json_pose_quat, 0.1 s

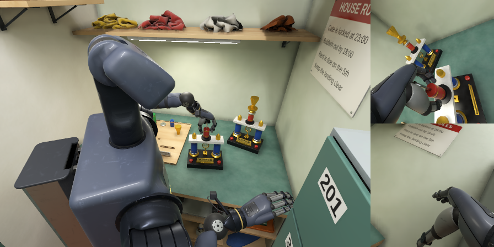R 469 -83 1013, 84 -2 -54, 54 -2 84, 96, tips 15 -12 123, 21 106 124, 4 106 125, -13 107 122, -28 104 102. L 422 403 1006, 1 0 -100, -100 -1 -1, 41, tips 15 -19 124, 24 -74 125, 7 -75 125, -10 -40 65, -22 -40 58. Base. Camera 78 -360 1602, 24 80 -55, 96 -29 -1
{"right": {"position": [0.469, -0.083, 1.013], "rotation": [0.345, 0.628, 0.611, 0.336], "gripper": 0.096, "thumb": [0.015, -0.012, 0.123], "index": [0.021, 0.106, 0.124], "middle": [0.004, 0.106, 0.125], "ring": [-0.013, 0.107, 0.122], "little": [-0.028, 0.104, 0.102]}, "left": {"position": [0.422, 0.403, 1.006], "rotation": [0.002, -0.712, 0.703, -0.002], "gripper": 0.041, "thumb": [0.015, -0.019, 0.124], "index": [0.024, -0.074, 0.125], "middle": [0.007, -0.075, 0.125], "ring": [-0.010, -0.040, 0.065], "little": [-0.022, -0.040, 0.058]}, "base": [0.000, 0.000, 0.000]}

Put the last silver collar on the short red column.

{"left": {"position": [0.422, 0.404, 1.008], "thumb": [0.015, -0.018, 0.124], "ring": [-0.010, -0.040, 0.066], "little": [-0.021, -0.039, 0.059]}}
